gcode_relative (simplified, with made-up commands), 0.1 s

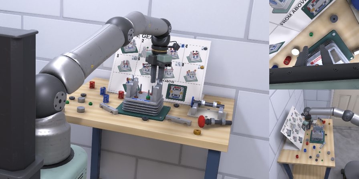R 746 -141 102, -1 0 -100, -57 -82 0, 30. Camera -808 -461 545, 92 24 -29, 28 -96 8

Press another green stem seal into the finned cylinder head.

G91 G1 X2.7 Y0.0 Z-11.8 A-0.3 B-0.2 C1.1 S29.6
